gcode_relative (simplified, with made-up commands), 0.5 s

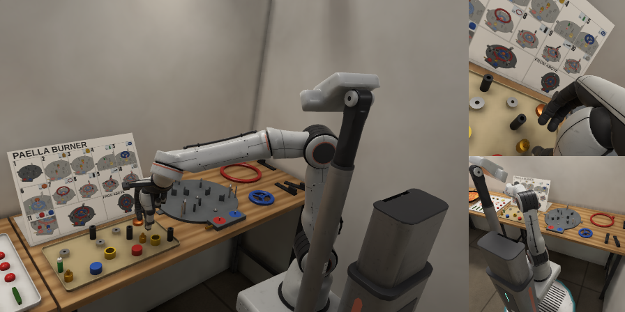R 451 389 83, 1 0 -100, 99 -13 1, 37, tips 21 38 176, 33 96 178, 9 96 177, -14 57 94, -30 56 84. Base. Camera -480 796 760, 72 -57 -39, -58 -81 12

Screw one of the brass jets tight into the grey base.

G91 G1 X-5.6 Y9.9 Z-8.8 A0.2 B0.1 C-4.5 S37.0
